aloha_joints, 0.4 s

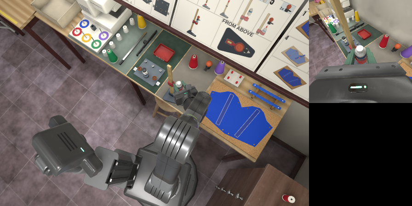R joints -80 28 106 92 41 58, -6 481 234, -55 67 -50, 78 62 -3, 33. Torso joints 474. Base. Camera 118 81 1255, -20 25 -95, 94 31 -11
[-1.392, 0.483, 1.853, 1.613, 0.719, 1.015, 0.30, 0.474, 0.000, 0.000, 0.000]

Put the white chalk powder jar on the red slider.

[-1.388, 0.496, 1.851, 1.617, 0.728, 1.000, 0.40, 0.474, 0.000, 0.000, 0.000]
